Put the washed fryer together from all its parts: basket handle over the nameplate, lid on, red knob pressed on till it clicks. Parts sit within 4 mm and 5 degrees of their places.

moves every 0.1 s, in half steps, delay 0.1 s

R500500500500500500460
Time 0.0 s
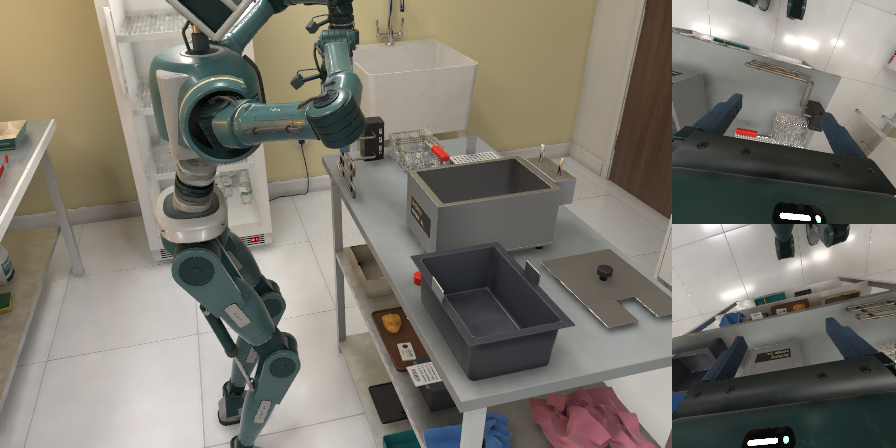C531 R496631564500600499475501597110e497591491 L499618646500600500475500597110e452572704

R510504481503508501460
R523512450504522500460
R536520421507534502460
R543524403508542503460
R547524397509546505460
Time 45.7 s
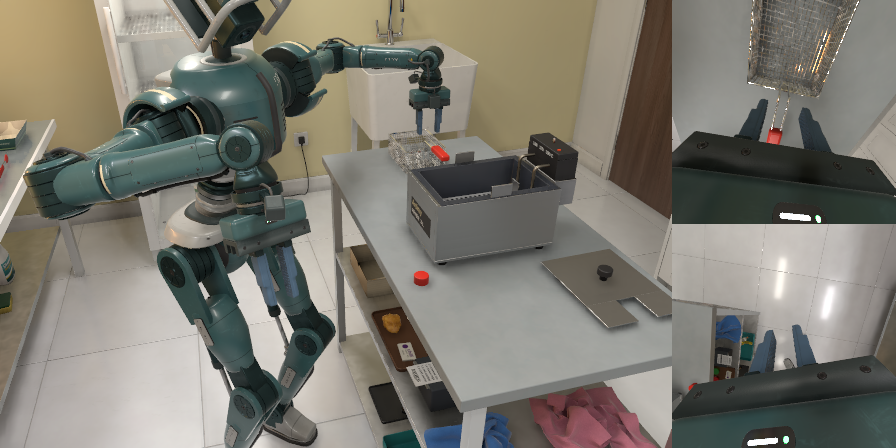C531 R477629414516595472419497441024e396596442 L563666663500600499597500524045e492614689

hold
L499516498503500501500
L499534498
L500546500
L500546500
L500540500
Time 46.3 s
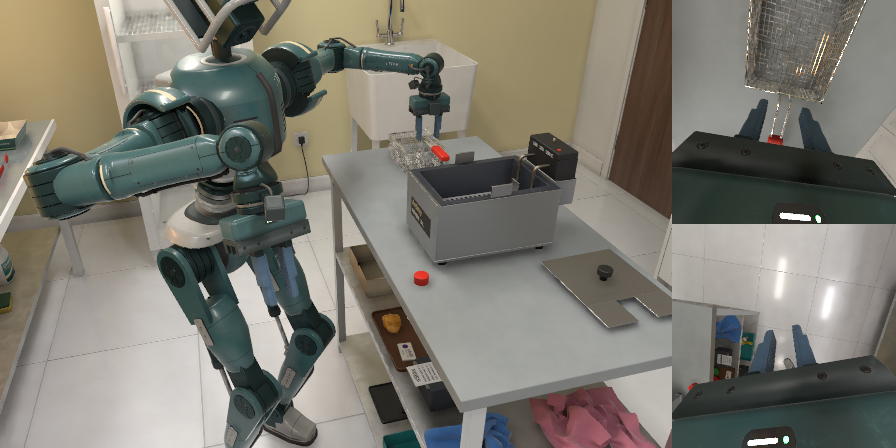C531 R477629414516595472419497441024e396596442 L563672663500600500597500524045e492613689

L500530500
L500516500
hold
hold
L500500500
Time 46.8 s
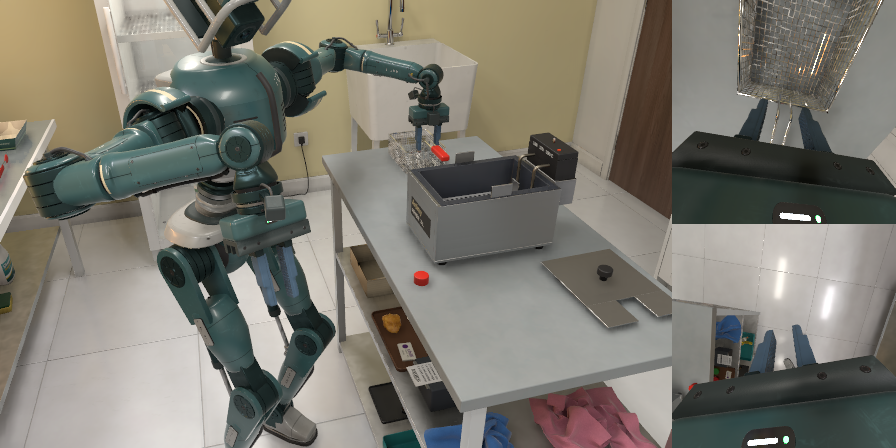C531 R477629414516595472419497441024e396596442 L563679663500600500597500524045e493613689

hold
hold
hold
L501500502
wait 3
L500500500501500502460
L500500500501500502460
L500500500500500500460
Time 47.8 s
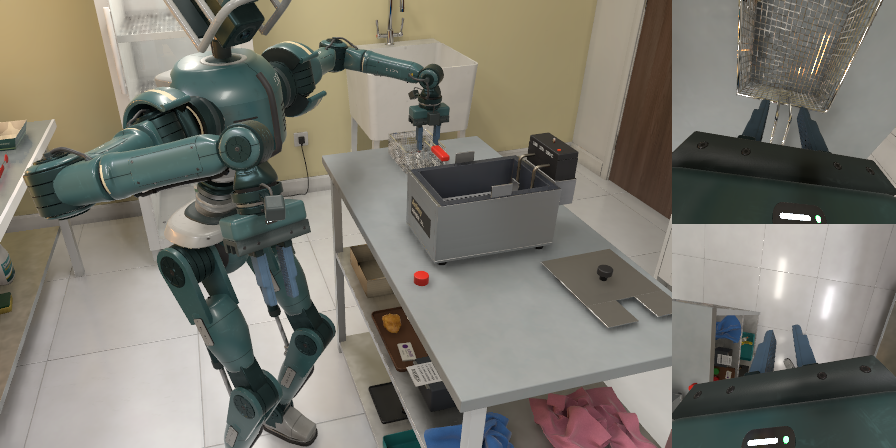C531 R477629414516595472419497441024e396596442 L563679663499600500597501524031e493613689

hold
L500500500
hold
L500482496500502500500
L501448491500504500500e498504501
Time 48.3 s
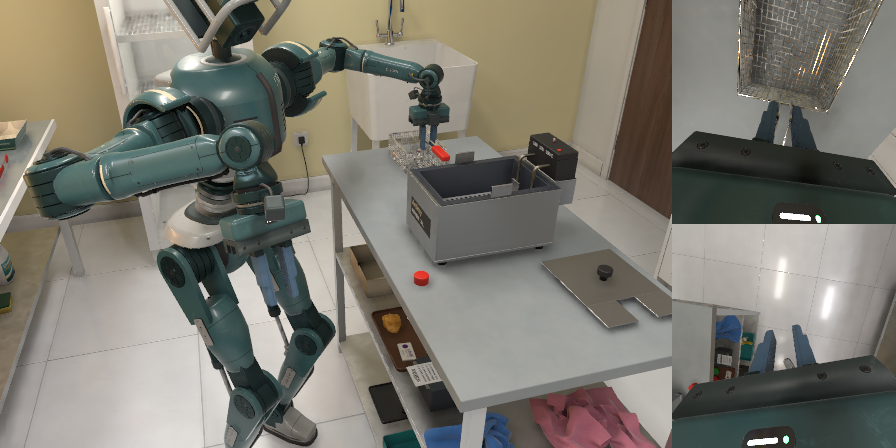C531 R477629414516595472419497441024e396596442 L563678663499600500597501523020e493613689

L499420475500510500500e502504499
L496408452500520500500e515504494
L496412431500530500500
L497422415500536500500
L495432407500540500500
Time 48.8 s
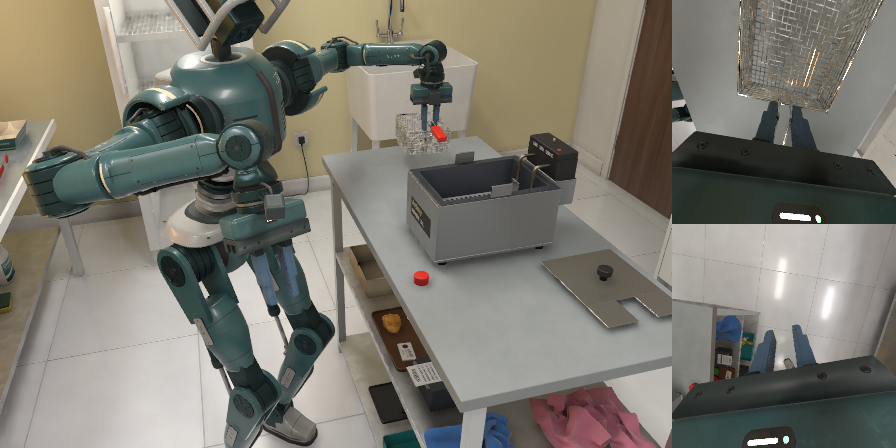C531 R477628414517595472419497441024e396595442 L562658652500600500600500507020e496613688

L494432403500540500500
L493434406500540500500
L495434405500540500500
L495432405500540500500
L495432405500540500500
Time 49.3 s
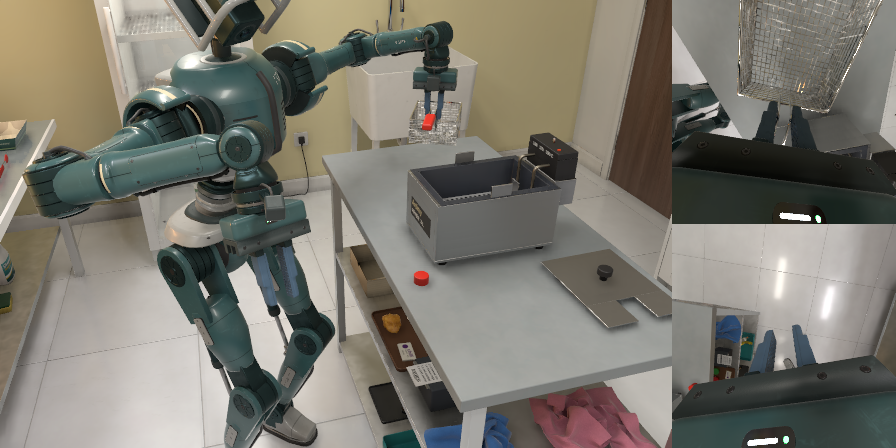C531 R477629414516595472419497441024e396595442 L560639625500600501594500467020e514606679

L495432405500540500500
L494434403500542500500
L493442402500542500500
L493452395500544500500
L493466391499546498500
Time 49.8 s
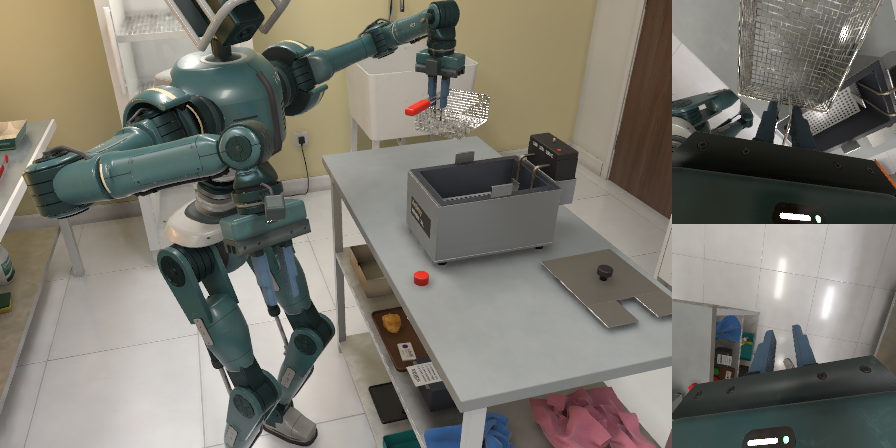C531 R477629414516595472419497441024e396595442 L558624599500600501575501434020e531596663

L493480389499548498500e546464420
L492490387500548500500e541468415
L492498387500548500500e537474410
L493516391499546498500
L495540401499542498500
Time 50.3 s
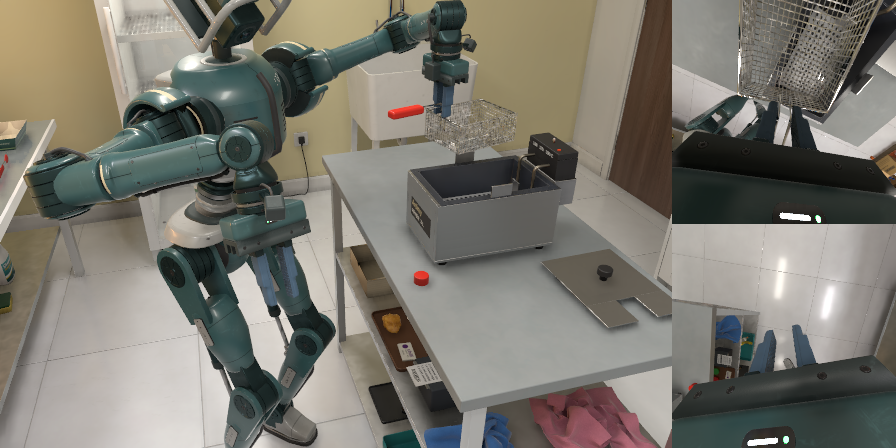C531 R477629414516595472419497441024e397596442 L556622570500600501540501408020e541589640

L496554424499532498500
L499556453500520500500
L500544478500510500500
L501522491
L499506498499500498500
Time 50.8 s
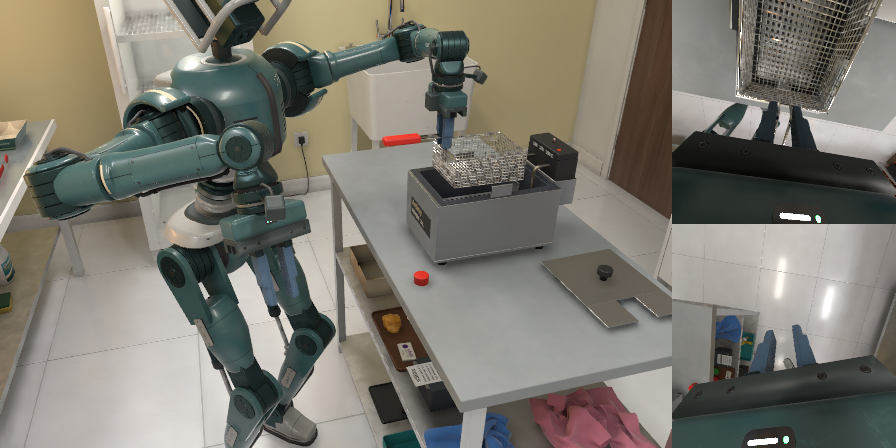C531 R477629414516595472419497441024e397596442 L555634558500600500523501403020e545593630

hold
hold
hold
L504516505499500498500
L505538507
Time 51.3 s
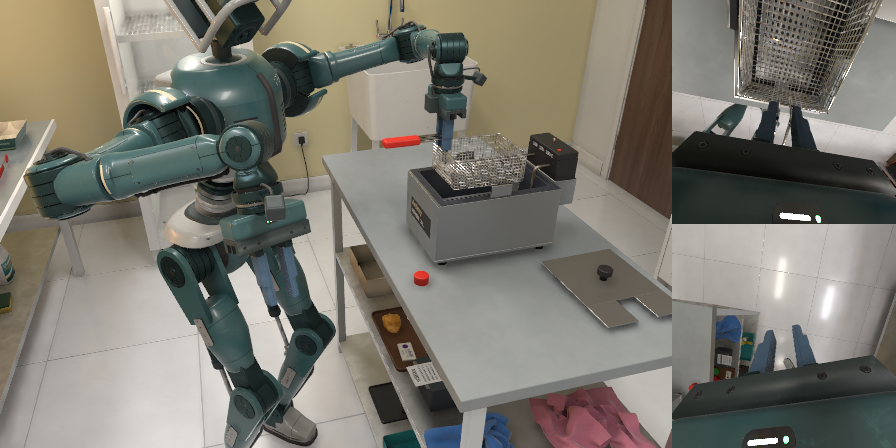C531 R477629414516595472419497441024e397596442 L556635558500600500523500403020e545593631

L505556507
L503560503
L501562502501500497500
L500558500
L500546500
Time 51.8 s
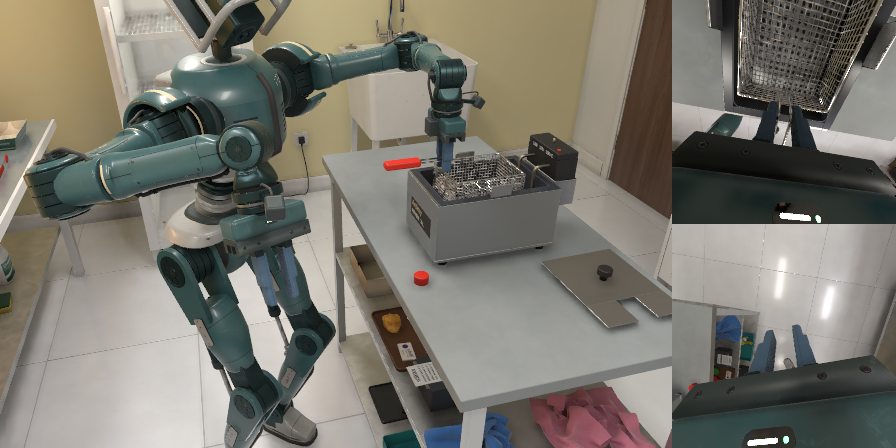C531 R477629414516595472419497441024e396596442 L556651559501600500522500403020e545600633

L500534500e501510502
L500518500
L500506500
hold
hold
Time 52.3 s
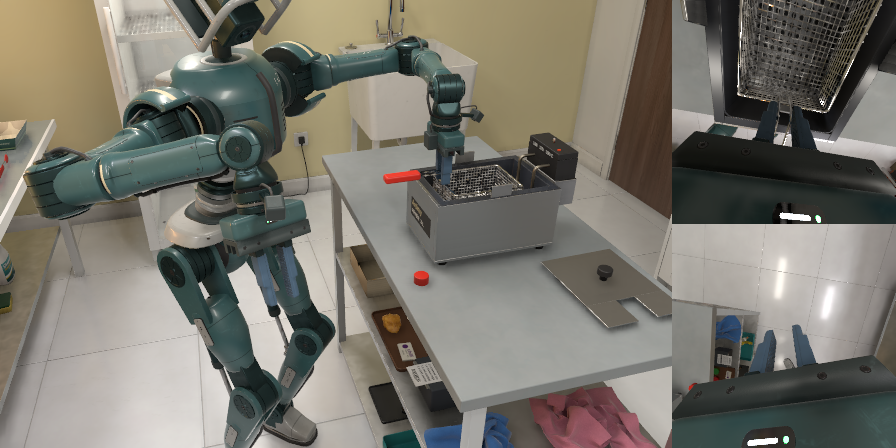C531 R477629414516595472419497441024e396596442 L556656559501600500523500403020e546601633

hold
L497500499
L497504497502500499500
L497506497
L499508498
L500508500
L501508502
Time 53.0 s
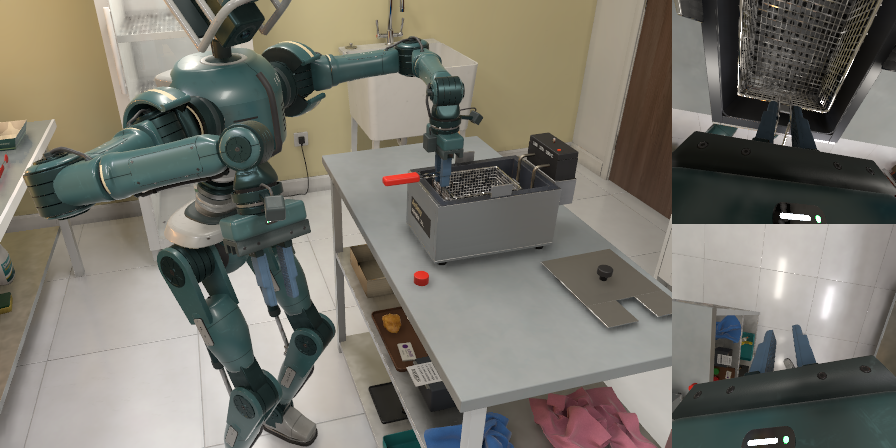C531 R477629414516595472419497441024e396596442 L556657558501600501523500403020e546602632

hold
L500502500
hold
hold
L500498500
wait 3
L500500500500500500516
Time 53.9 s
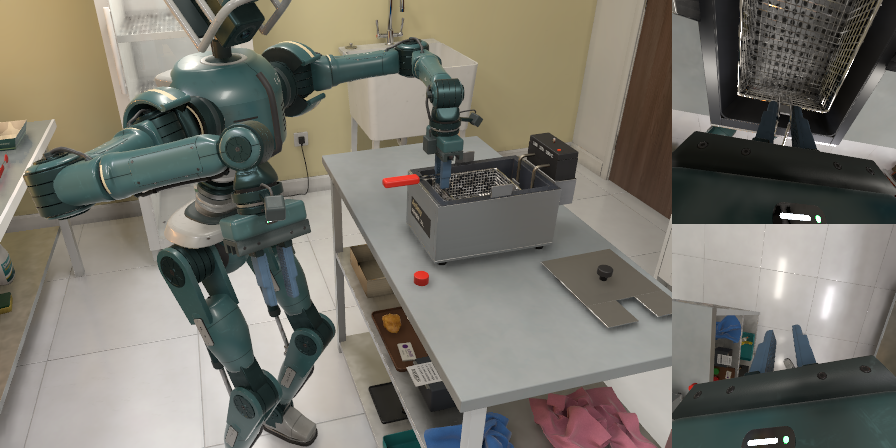C531 R477629414516595472419497441024e396596442 L556658558501600501523500403020e546602633

hold
hold
hold
L500490500
L500466500
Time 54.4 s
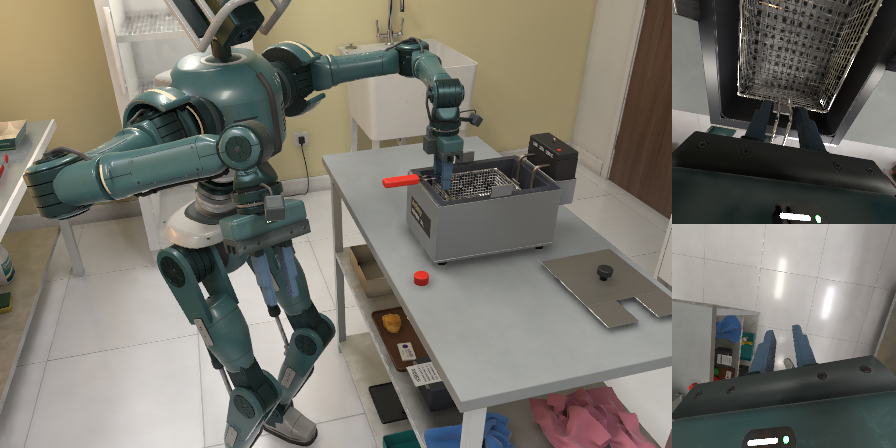C531 R477629414516595472419497441024e396596442 L556657558501600501523500403036e546602633

L500444500
L500438500
L500450500
L500472500
hold
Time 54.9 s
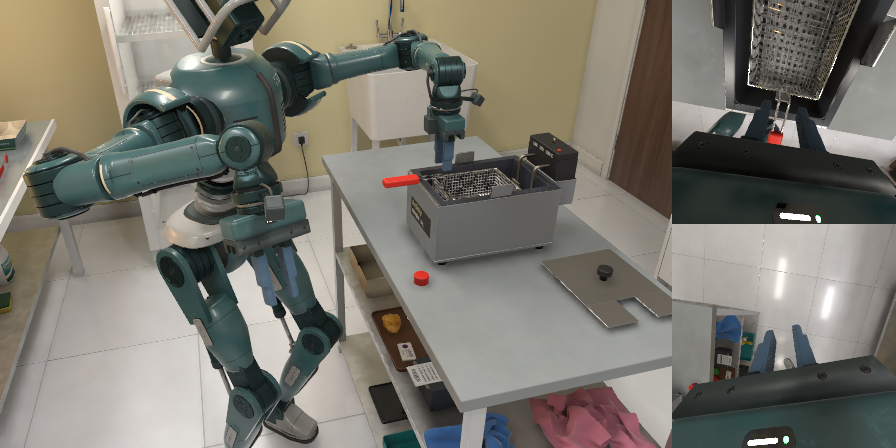C531 R477629414517595472419497441024e396596442 L556645558501600500523500403036e545598632

hold
hold
B504496495
B513489486
B524480476
B532473467
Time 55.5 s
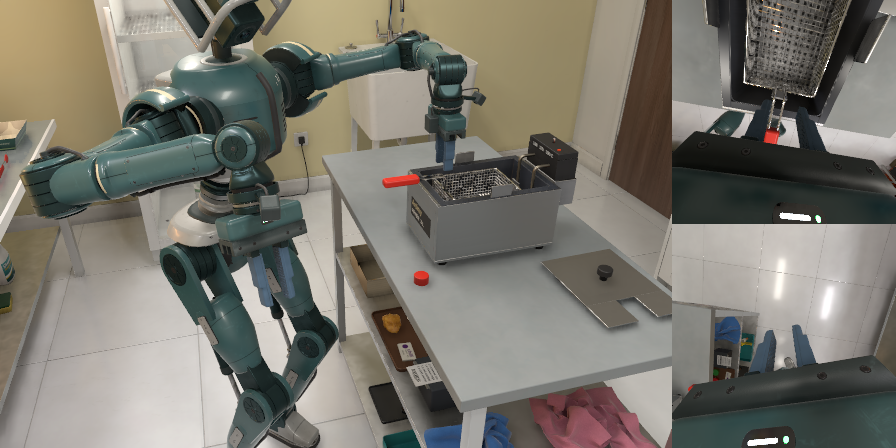C531 R475628412516594471418497443024e395596440 L556645554501600500521500402036e547598628

B535469463
B535469462
B531473467
B523480475
B513489485
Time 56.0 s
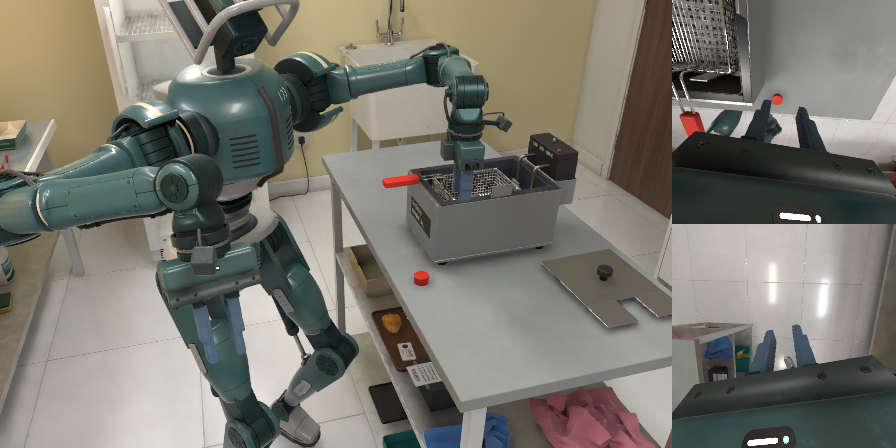C531 R459629382512595470411497454024e383596421 L559645513501600501508501400036e561598585

hold
hold
hold
L499500498
hold
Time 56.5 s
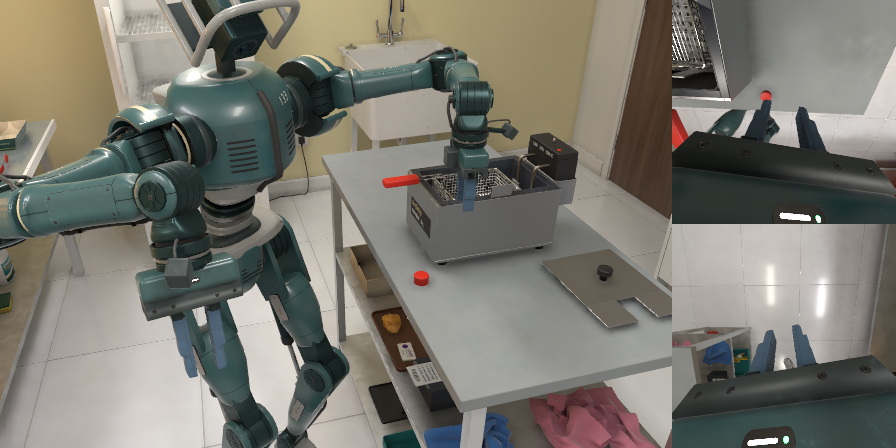C531 R457628380512595470410497456024e382596421 L559645509501600500506500400036e561598584

hold
hold
hold
hold
L534516504499504492524
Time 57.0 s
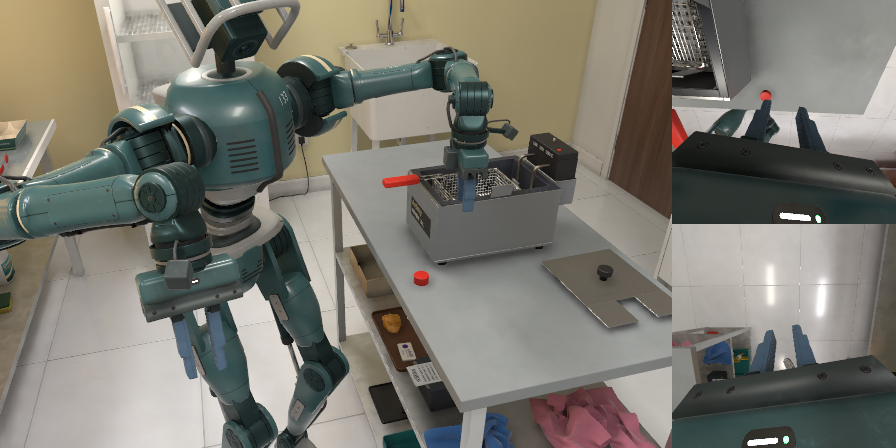C531 R457629380512595470410497456024e382596420 L559645509501600500506500400036e561598583

L569534507496508484500
L596550509496512478500
L604554508495514476500
L609554509496514474500
L611554510496514474500
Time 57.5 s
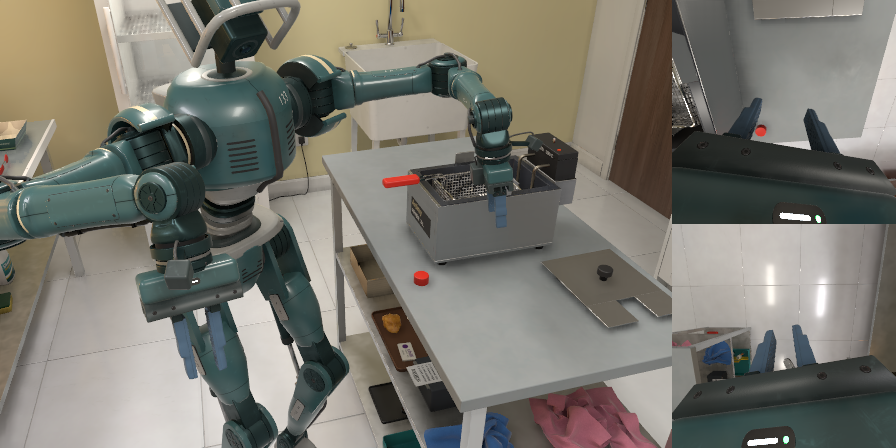C531 R457629380512595470410497456024e382596420 L579655510516599496497497400060e561601587

L611554510498514473500
L612554511497514471500
L610552510497514471500
L611552510497514471500
L609552509498514473500e501518487
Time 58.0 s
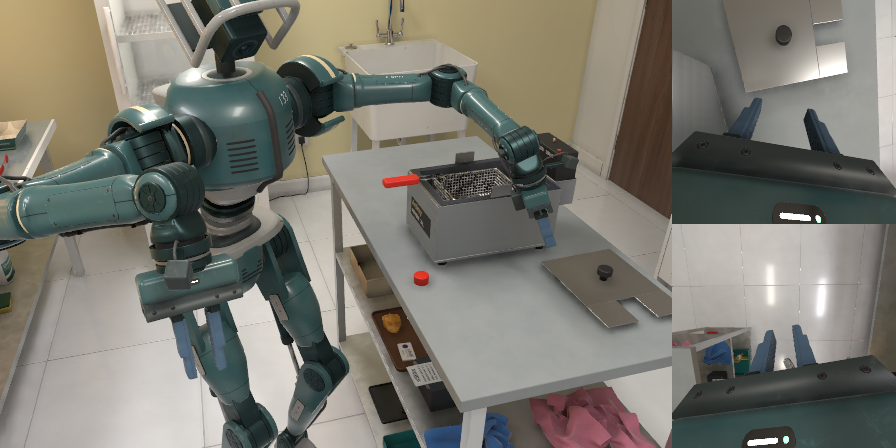C531 R457629380512595470410497456024e382596420 L611671513541591490482497402060e561609587

L604550508500512472500e501522480
L591540507499510477500e500524478
L571534506501508480500
L541518501499506487500
L517508500
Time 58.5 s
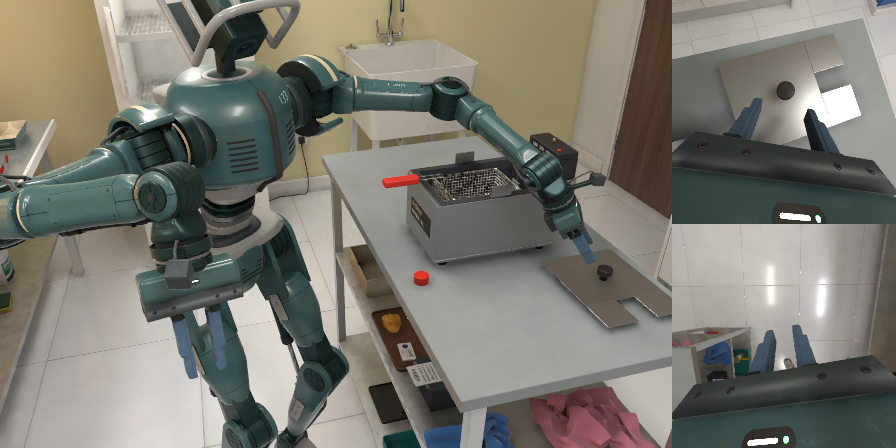C531 R457629380512595470410497456024e382596420 L632681514555582486474501404060e561615582

L504500499
hold
hold
L510516494
L523532489497498499500
L531546486
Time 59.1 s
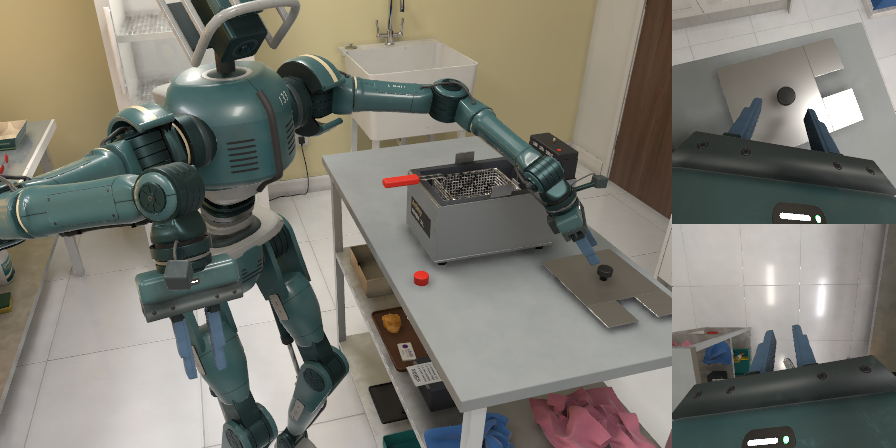C531 R457629380512595470410497456024e382596420 L633682514556582485474501404060e561615581

L532546489
L527538492
L519528494
L509516496
hold
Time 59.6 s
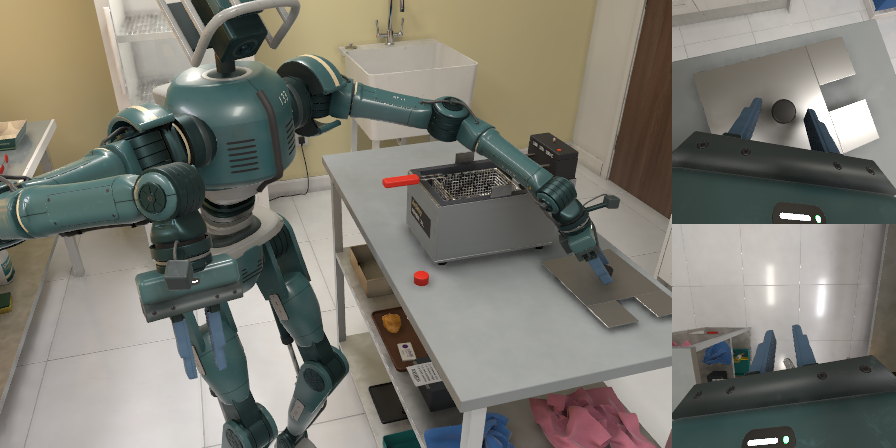C531 R457629380512595470410497456024e382596420 L640693511556581485474500403060e560623570

hold
L501500502
L503500501500500500460
L500500500500500500460
L499500498500500500460
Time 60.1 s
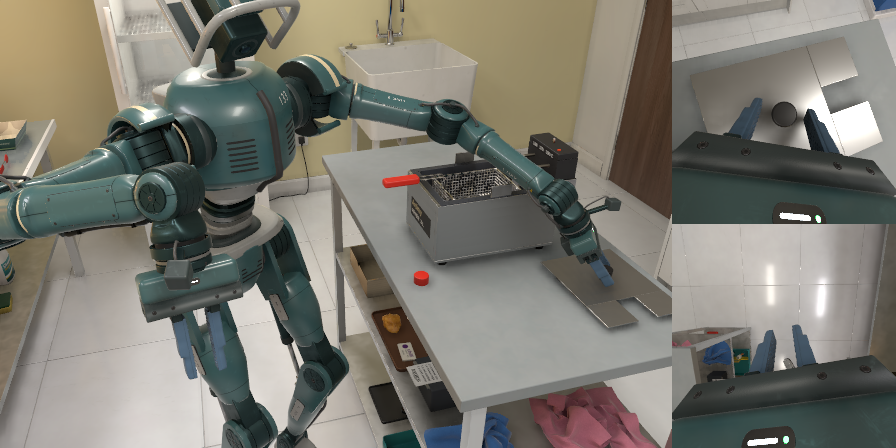C531 R457629380512595470410497456024e382596420 L641693511556581485474499403050e560623569

L500500500500500500460
L500500500500500500460
hold
L500496500
L498468501
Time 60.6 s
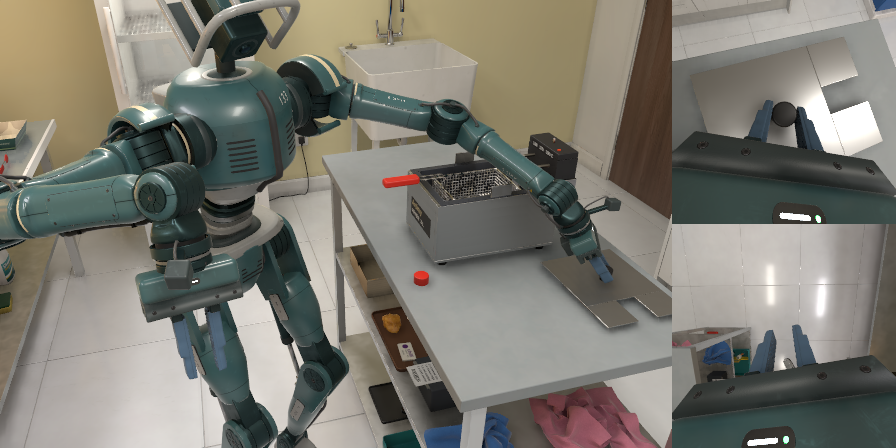C531 R457629380512595470410497456024e382596420 L641693511556581485474500403031e560623570

L499434503500502500500
L495402504500506500500
L490392508500508500500
L487388510500512500500
L484390513498514501500
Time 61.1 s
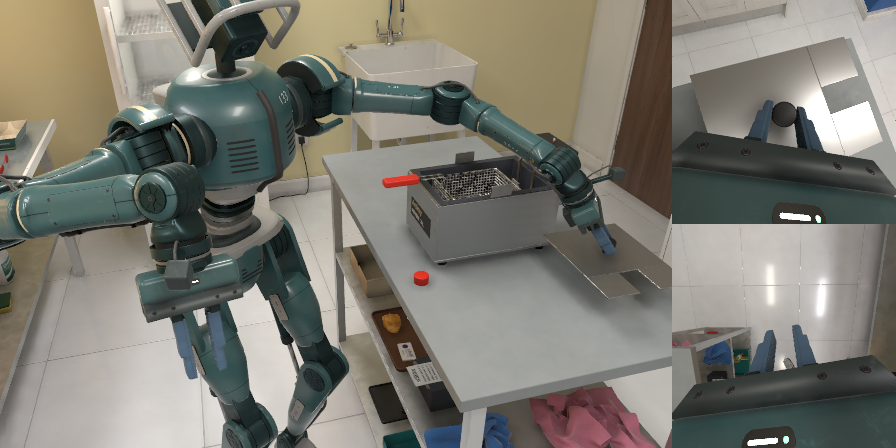C531 R457629380512595470410497456024e382596420 L639670513555582482469500405031e562612580

L479392517498516501500
L478392520500518500500e495456552
L470398523500522500500e493458552
L464402527500528500500
L455410537498536501500
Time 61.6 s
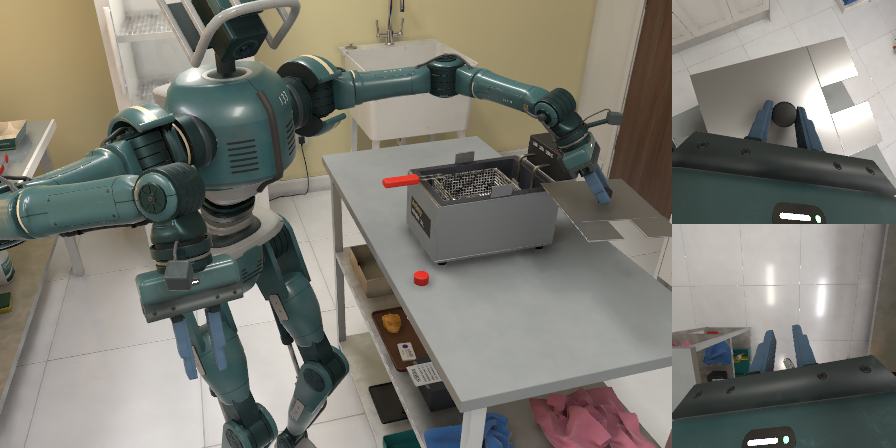C531 R457629380512595470410497456024e382596420 L632643518551582472451500413031e560602595

L447418545498542501500
L440436550500548500500
L434454552500552500500
L433474554500552500500
L434488556498552501500
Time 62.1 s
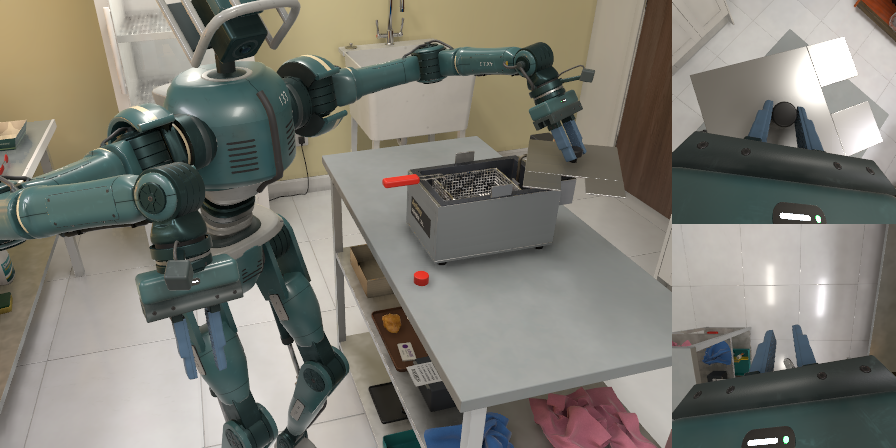C531 R457629380512595470410497456024e382596420 L618629530537582455423500437031e554601611

L432496557498552501500
L432498557500552500500
L430500558500552500500
L430502558500552500500
L430512558500552500500
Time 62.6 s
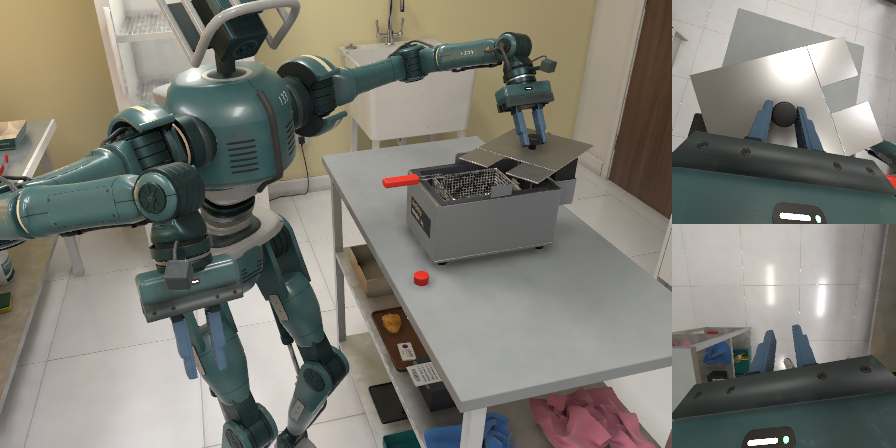C531 R457629380512595470410497456024e382596420 L598629547510582443401501483031e542605630

L431522560500552500500
L435542558501548502500
L441556551501544502500
L455558539498534501500
L470546527498522501500
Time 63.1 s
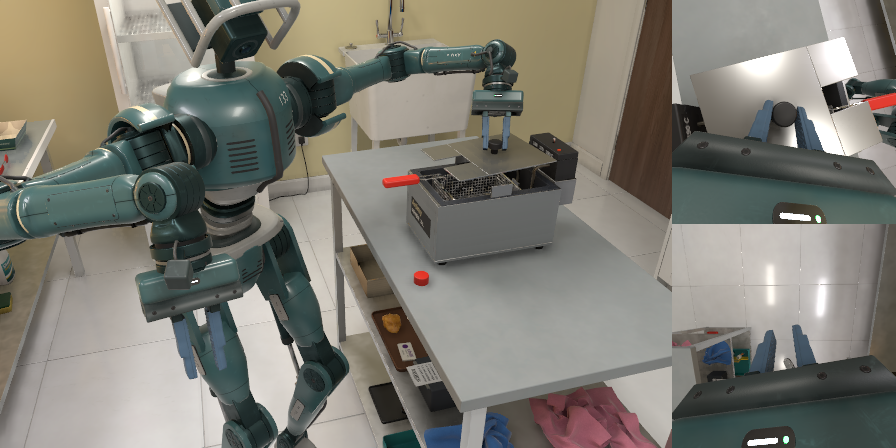C531 R457629380512595470410497456024e382596420 L584638560488582444402501521031e535607638

L484528515501512502500
L494510507
hold
L500500500
hold
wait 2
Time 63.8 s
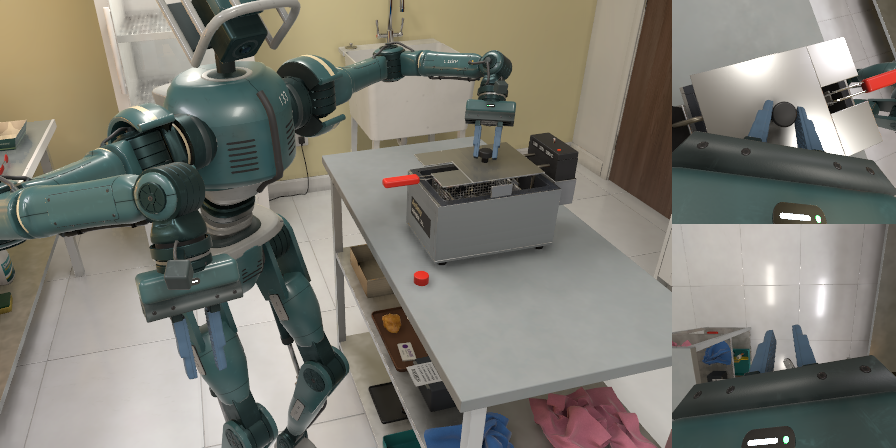C531 R457629380512595470410497456024e382596420 L581644562484582445404500528031e532607640

L497500499
L495504498497500499500
L495506498
L495508498e498506501
Re502502499 L497508499e500508500
L500510500
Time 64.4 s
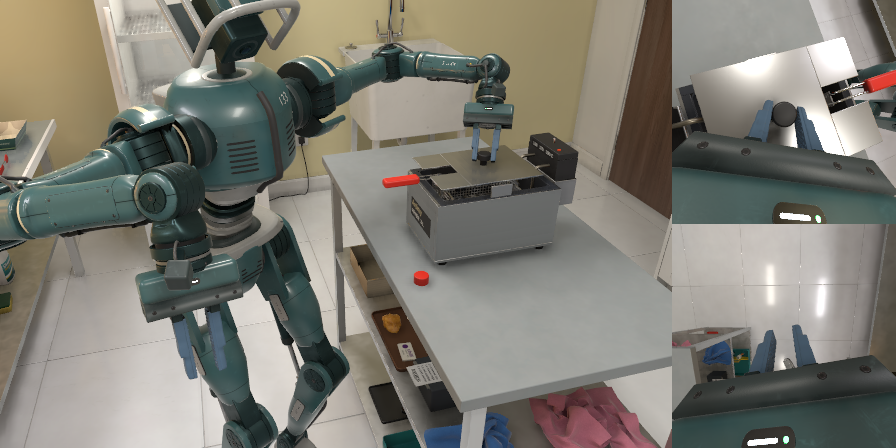C531 R457629380511595470410497456024e383596420 L580646562484581444404501528031e531608641

L500508500
L498512501
L500510500
L501510502
L501510502
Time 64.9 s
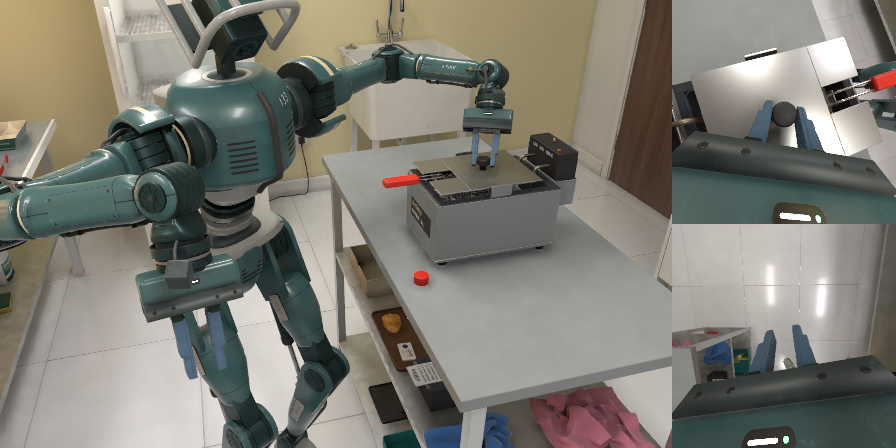C531 R457629380512595470410497456024e383596420 L580649562484581444404501528031e531608641

L500512500
L500512500
L498510501
L498510501
L500510500
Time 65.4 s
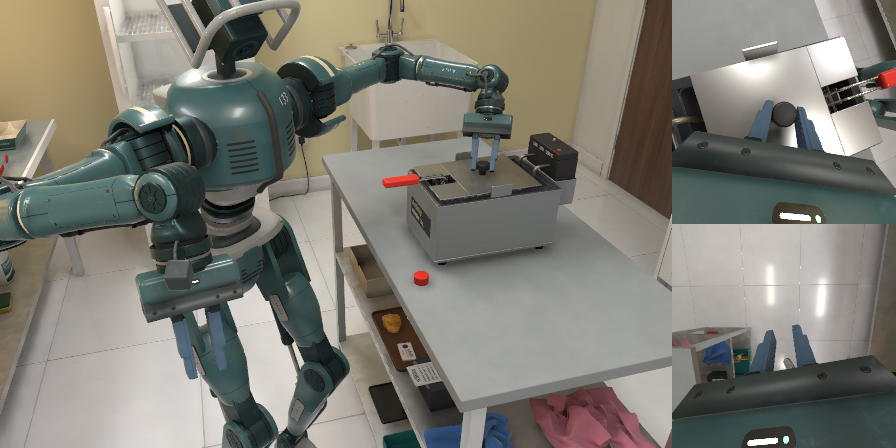C531 R457629380512595470410497456024e383596420 L580652562484581444404501528031e531608641

L500510500
L500510500
L500508500
L500498500500500500500
hold
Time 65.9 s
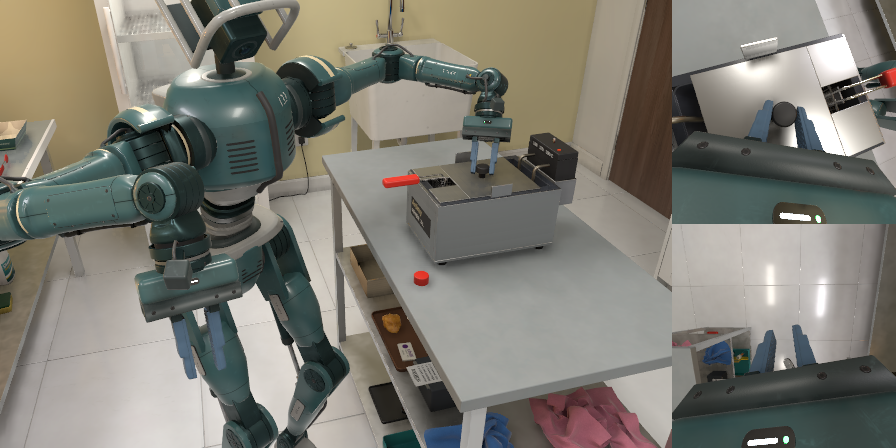C531 R457629380512595470410497456024e382596420 L580653562484581444404500528031e531608641

hold
hold
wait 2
L500500500500500500517
hold
hold
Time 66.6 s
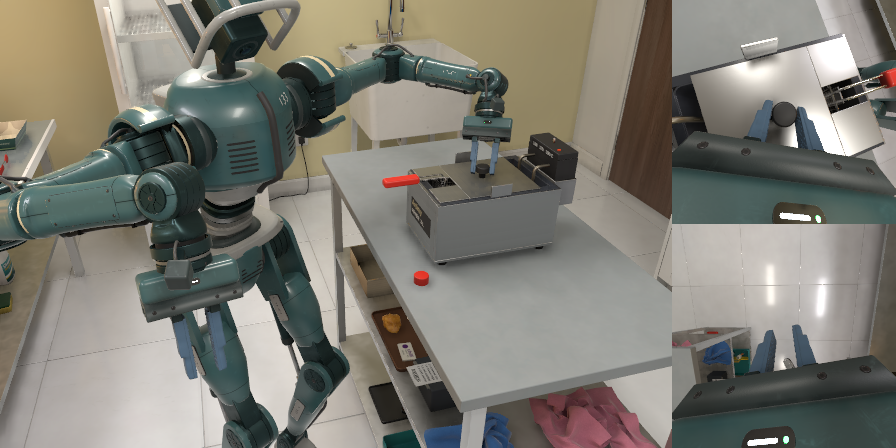C531 R457629380512595470410497456024e383596420 L580653562484581444404501528037e531608641

hold
L501496504
L505474517
L509452533
L510442541
